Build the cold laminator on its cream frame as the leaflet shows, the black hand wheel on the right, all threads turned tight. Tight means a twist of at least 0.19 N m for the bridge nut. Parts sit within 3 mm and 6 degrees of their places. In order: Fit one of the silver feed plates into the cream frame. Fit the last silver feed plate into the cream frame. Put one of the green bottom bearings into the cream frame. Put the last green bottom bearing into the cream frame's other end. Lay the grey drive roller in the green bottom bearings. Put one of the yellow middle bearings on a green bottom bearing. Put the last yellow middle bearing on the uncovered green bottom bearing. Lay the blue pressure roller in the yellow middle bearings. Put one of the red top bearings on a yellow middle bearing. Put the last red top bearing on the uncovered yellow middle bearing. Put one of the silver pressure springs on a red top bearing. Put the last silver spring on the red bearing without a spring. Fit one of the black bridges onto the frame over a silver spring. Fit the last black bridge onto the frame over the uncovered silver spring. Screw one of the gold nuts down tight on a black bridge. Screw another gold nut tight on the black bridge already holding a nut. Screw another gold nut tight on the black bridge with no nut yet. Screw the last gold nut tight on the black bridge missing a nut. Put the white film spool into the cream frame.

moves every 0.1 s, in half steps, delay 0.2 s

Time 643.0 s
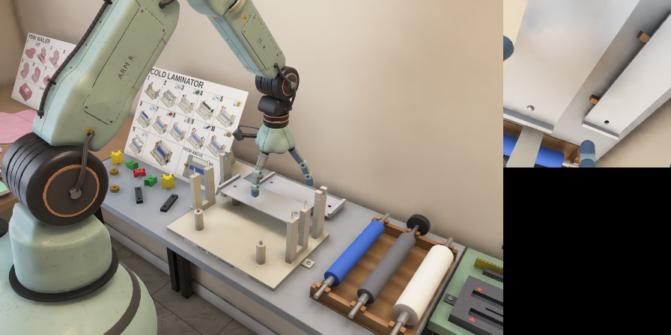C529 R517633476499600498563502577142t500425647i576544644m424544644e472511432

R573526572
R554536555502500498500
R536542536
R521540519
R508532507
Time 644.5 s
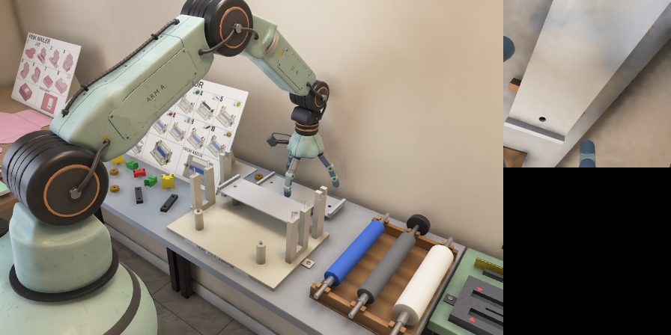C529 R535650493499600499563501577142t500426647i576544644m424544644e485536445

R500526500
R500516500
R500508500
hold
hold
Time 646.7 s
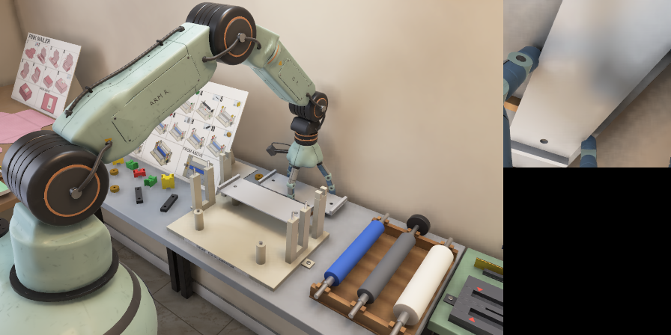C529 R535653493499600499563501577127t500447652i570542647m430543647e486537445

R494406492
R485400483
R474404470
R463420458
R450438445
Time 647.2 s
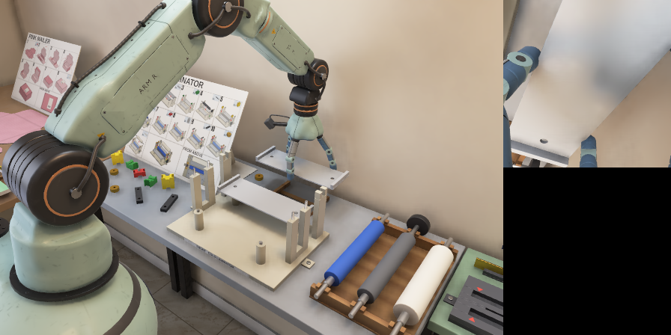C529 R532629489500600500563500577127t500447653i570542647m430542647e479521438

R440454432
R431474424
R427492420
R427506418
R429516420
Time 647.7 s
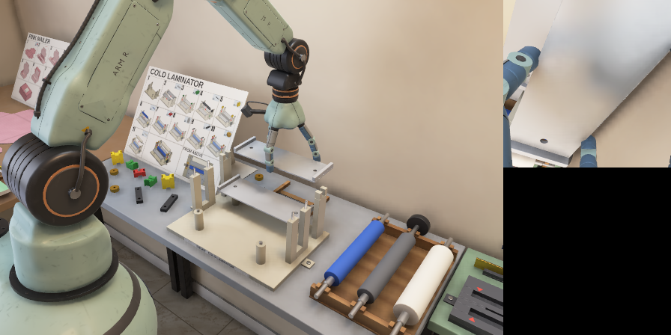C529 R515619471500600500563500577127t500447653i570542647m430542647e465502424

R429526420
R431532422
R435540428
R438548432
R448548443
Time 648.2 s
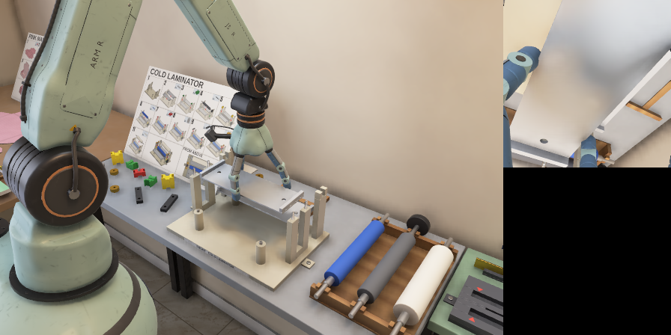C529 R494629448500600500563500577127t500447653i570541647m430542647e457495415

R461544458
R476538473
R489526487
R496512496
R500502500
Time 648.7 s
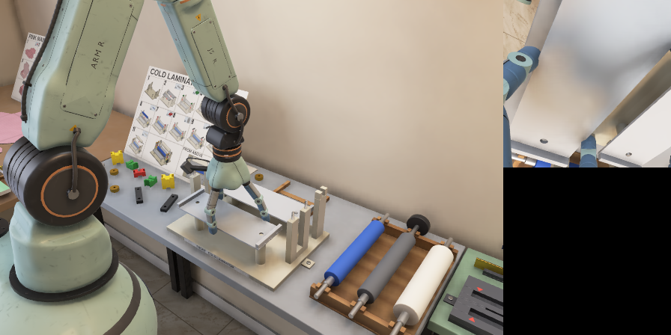C529 R486639439499600499563501577127t500447653i570541647m430542647e459496417

hold
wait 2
R500502502498500502500
R502506504
R502506504498500500500
hold
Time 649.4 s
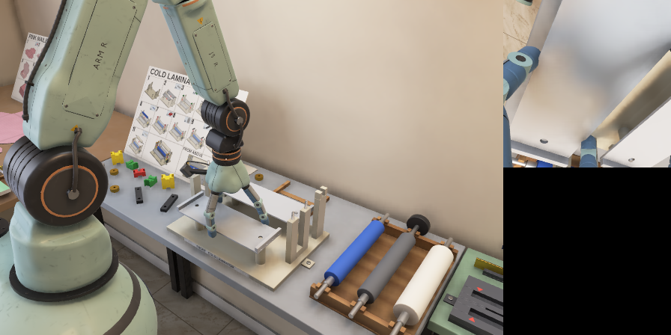C529 R487639439499600498563502577127t500447653i570541647m430542647e460497418

R500502500
R500506498
R500508500
R500506500
R500506500
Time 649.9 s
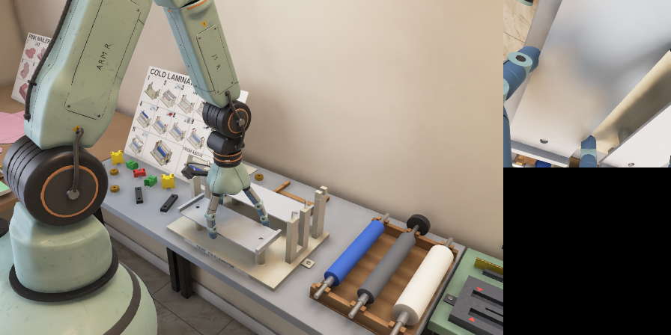C529 R487641440499600498563502577127t500447653i570541647m430542647e461498419

R500506500
R500504500
hold
hold
Rt500497500i506503497m494503497
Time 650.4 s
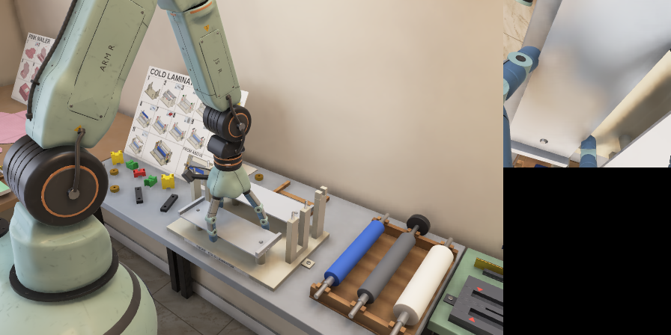C529 R487643440499600498563502577127t500447653i570541647m430542647e462499420

Rt500497501i509505495m491505495
Rt500499501i510505495m490505495
Rt500500501
Rt500494498i500499500m500499500
Rt500494498i497498502m503498502
Rt500493498m503497502
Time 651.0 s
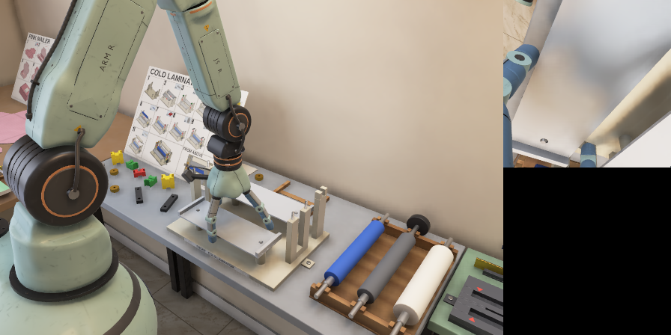C529 R487643440499600498563502577142t500443653i579546642m421547642e462499420

Rt500492497i498499501
Rt500493497
Rt500493497
Rt500492497
Rt500494498
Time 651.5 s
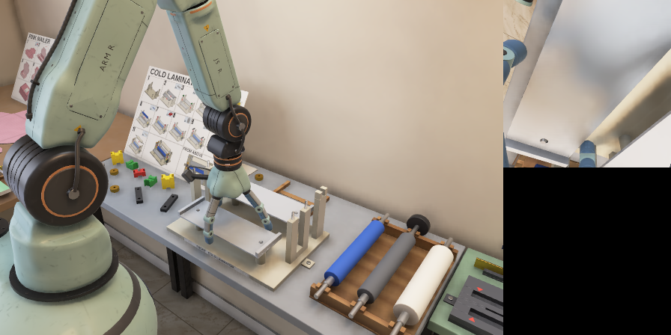C529 R487643440499600498563502577142t500433649i576544644m424545644e462499420

R500498500
R500488500
R498474500
R496452502
R495434508
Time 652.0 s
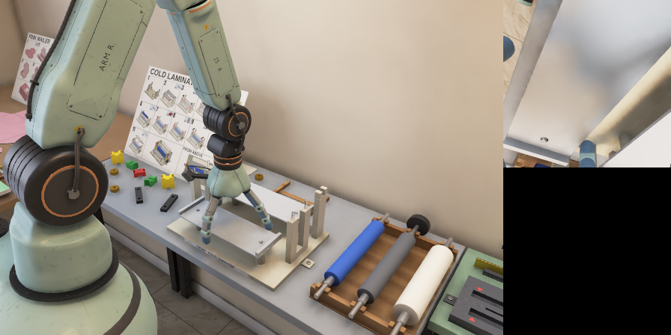C529 R487641440499600498563502577142t500426647i576544644m424544644e460497418

R483426521
R472424536
R457430553
R444442568
R435456582
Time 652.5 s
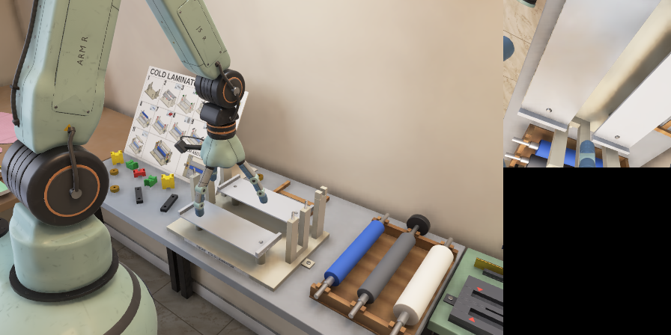C529 R482622446499600498563502577142t500426647i576544644m424544644e446490408

R428470593
R424484597
R422496597502500502500
R420504599
R422510597
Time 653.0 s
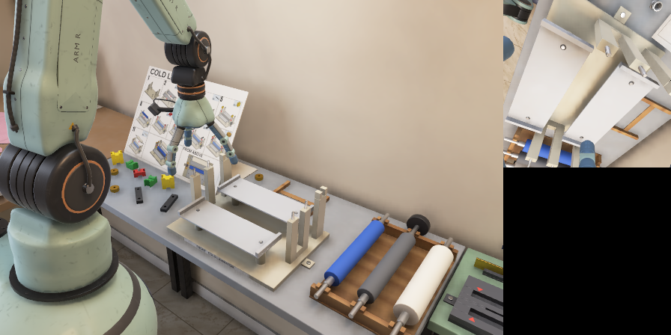C529 R463613469500600497563502577142t500426647i576544644m424544644e441490414

R422516597
R422522597
R424528597
R424532595502498502500
R426536593
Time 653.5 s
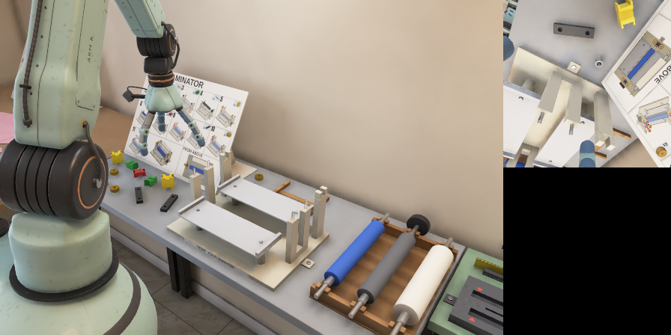C529 R442616495500600497563502577142t500426647i576544644m424544644e437498433

R426540593
R428546591
R429552589504500500500
R433556582
R441560576
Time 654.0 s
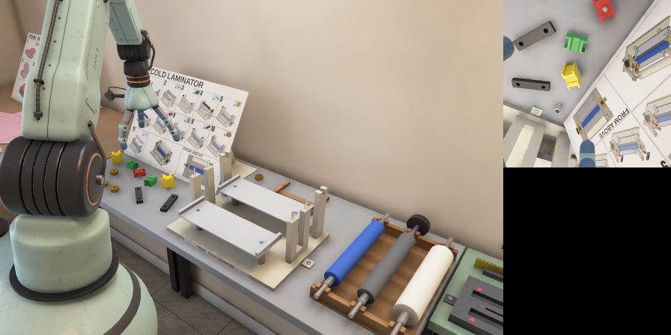C529 R422626520500600498563502578142t500426647i576544644m424544644e428514454

R454560559
R467556542
R481544523
R493532510
R498518502
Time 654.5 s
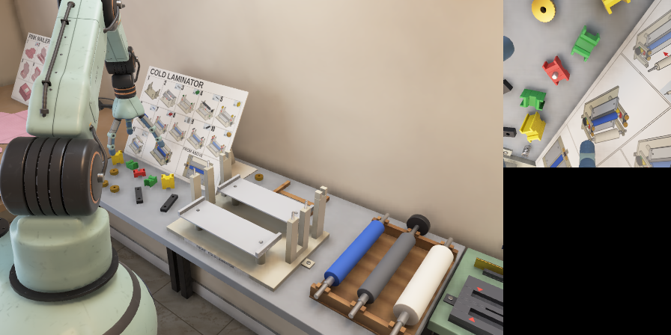C529 R409641536500600498563501578142t500426647i576544644m424544644e422531466

hold
hold
hold
Rt500510501i492495502m506496501
Rt500527504i482489506m514491505
Rt500526504i476486508m524486508
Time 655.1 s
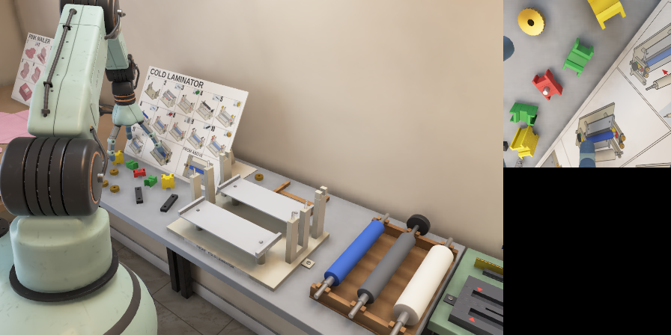C529 R408644537500600499563501578142t500428647i574543644m425543645e421532467

Rt500520501i476486505m524486506
Rt500511498i476486502m524486503
Rt500508498i476486500m524486501
Rt500508497i476486497m524486498
Rt500505498i480488495m520488496
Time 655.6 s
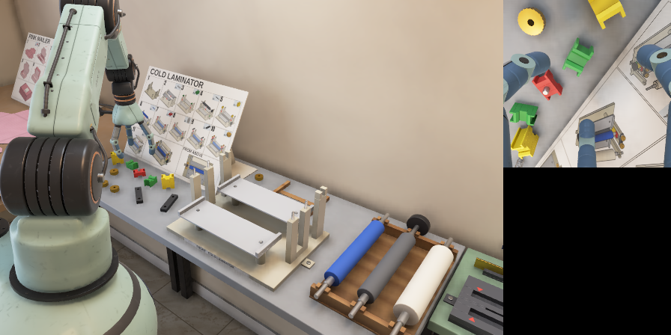C529 R408644537500600499563501578078t500458649i542524651m456525652e421532467

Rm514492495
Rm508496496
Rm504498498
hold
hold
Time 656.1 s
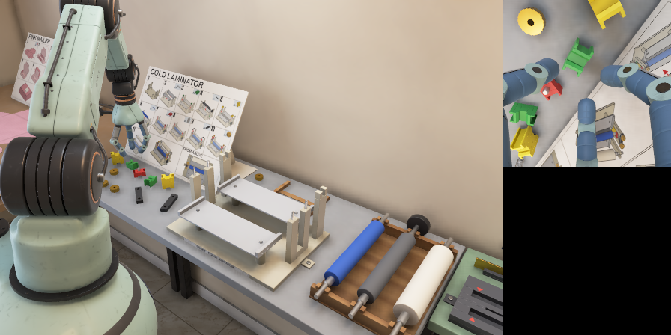C529 R408644537500600499563501578036t500464647i518510647m481511647e421532467

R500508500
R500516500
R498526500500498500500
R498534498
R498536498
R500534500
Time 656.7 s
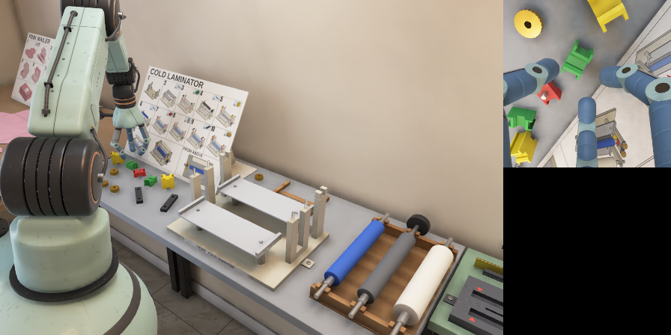C529 R408648537500600499562501578036t500464647i518510647m482511647e421535468

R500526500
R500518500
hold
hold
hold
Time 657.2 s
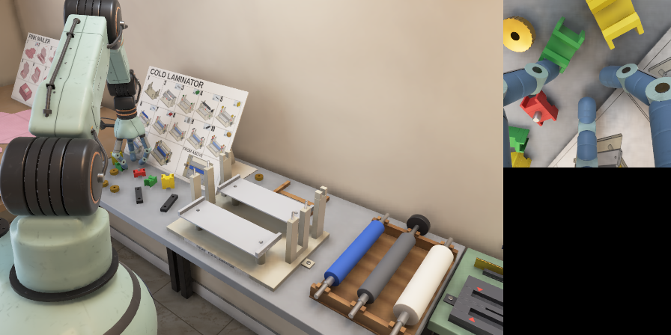C529 R408655536500600499562501578036t500464647i518510647m482511647e421539470

hold
R500488500
R500474500
R500458500500502500500
R496448498500506500500
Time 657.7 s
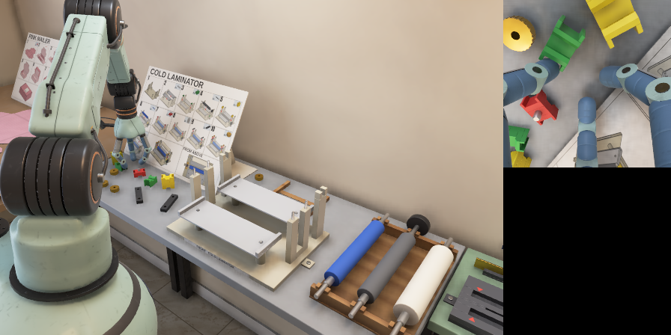C529 R408653537500600499562501578036t500464647i518510647m482511647e421537469

R490456495500516500500
R486470493500528500500
R479486489498542500500
R473496488498552500500
R473508486500552500500
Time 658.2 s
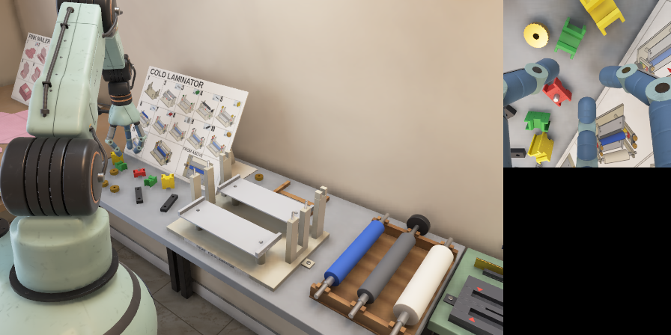C529 R405643535500600499577501563036t500464647i518510647m482511647e420530466

R475516488500546500500
R483520491500534500500
R492518495500520500500
R496510498500508500500
hold
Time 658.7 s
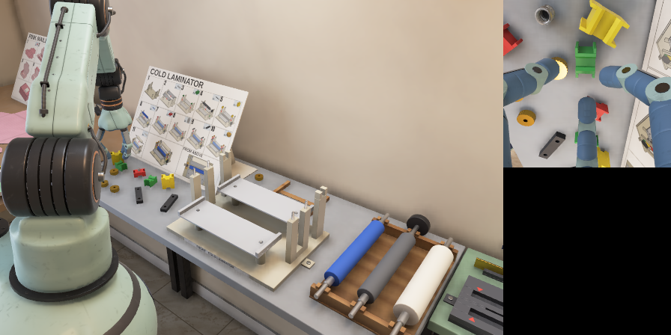C529 R400647532500600499595500531036t500464647i518510647m482511647e417531466

hold
Rt500510500i503502500m497502500
Rt500511500
hold
hold
hold
